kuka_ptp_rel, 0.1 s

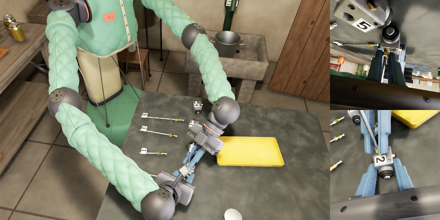R joints 79 36 -68 38 129 -103 84, 989 -407 26, -21 81 -54, 97 24 0, 32. L joints 83 -12 -69 34 106 -66 -57, 977 -378 53, -5 -74 -67, 100 -7 0, 11. Torso joints 507. Camera 1232 -762 786, -47 50 -73, 72 69 0

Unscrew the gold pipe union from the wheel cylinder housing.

R: PTP_REL {A1 0.00, A2 0.02, A3 0.01, A4 0.06, A5 0.00, A6 0.02, A7 0.03}
R: GRIP(0.9)
L: PTP_REL {A1 0.01, A2 0.16, A3 0.00, A4 0.34, A5 -0.05, A6 0.01, A7 0.22}
L: GRIP(0.0)
